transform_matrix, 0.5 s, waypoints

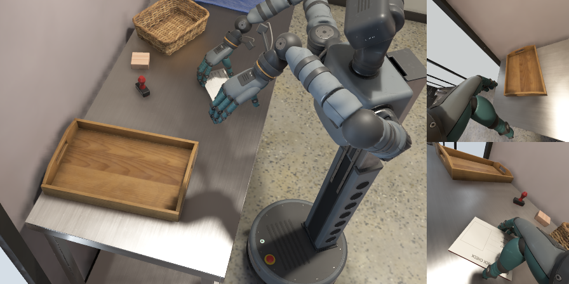R 296 -421 14, 2 22 -97, 100 6 4, 96, tips 15 -10 123, 21 103 125, 4 104 125, -12 103 121, -28 101 104. L 406 -11 351, 0 0 -100, -100 0 0, 96, tips 15 12 123, 21 -106 124, 4 -106 125, -13 -107 122, -28 -104 102. Camera 749 701 1252, -23 -55 -80, -95 31 5
right matrix: -0.071 0.997 0.023 0.296 0.973 0.064 0.222 -0.421 0.220 0.038 -0.975 0.014; gripper: 0.096; thumb: 0.015 -0.010 0.123; index: 0.021 0.103 0.125; middle: 0.004 0.104 0.125; ring: -0.012 0.103 0.121; little: -0.028 0.101 0.104
left matrix: 0.000 -1.000 -0.002 0.406 -1.000 0.000 0.002 -0.011 -0.002 0.002 -1.000 0.351; gripper: 0.096; thumb: 0.015 0.012 0.123; index: 0.021 -0.106 0.124; middle: 0.004 -0.106 0.125; ring: -0.013 -0.107 0.122; little: -0.028 -0.104 0.102

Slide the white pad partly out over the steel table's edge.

right matrix: -0.070 0.997 0.021 0.295 0.973 0.064 0.222 -0.421 0.221 0.036 -0.975 0.014; gripper: 0.083; thumb: 0.015 0.000 0.126; index: 0.021 0.099 0.126; middle: 0.004 0.100 0.125; ring: -0.013 0.102 0.121; little: -0.028 0.097 0.106
left matrix: -0.009 -1.000 0.004 0.407 -1.000 0.009 -0.005 -0.012 0.005 -0.004 -1.000 0.350; thumb: 0.015 0.008 0.124; index: 0.021 -0.102 0.125; middle: 0.004 -0.102 0.125; ring: -0.013 -0.102 0.122; little: -0.028 -0.101 0.104
